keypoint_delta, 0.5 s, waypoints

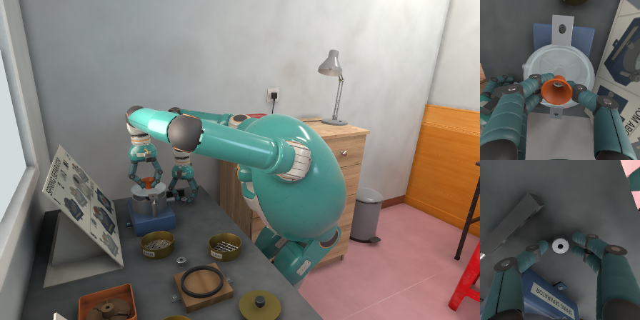R -216 549 1104, 0 100 0, 99 -1 -16, 37, tips 0 -27 146, 12 27 146, -12 26 147. L -312 421 954, 5 100 3, -88 5 -47, 14, tips 0 15 144, 12 -16 146, -12 -17 146. Base. Camera 1348, 1 33 95, 100 -2 0

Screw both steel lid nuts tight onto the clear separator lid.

R500500500505500499496500501t500500500i500500500m500499500 L500511499512500509488501496t500473486i500525488m500527487
